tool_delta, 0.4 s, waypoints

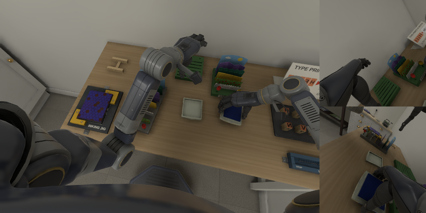R 320 624 297, -7 99 -9, -94 -4 33, 89, tips 15 -8 124, 21 95 126, 4 96 125, -12 96 121, -28 91 108. L 125 435 428, 29 89 35, -55 45 -70, 96, tips 15 24 116, 21 -118 117, 4 -119 119, -12 -119 114, -28 -114 95. Base. Head 12 62. Camera 658, 0 88 47, 100 0 0

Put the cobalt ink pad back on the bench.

R500502502501497500485t500516503i500488501m500495500r501498500l500500500 L500501499t501500500i500500500m500500499r500500500l500498498 B500500500
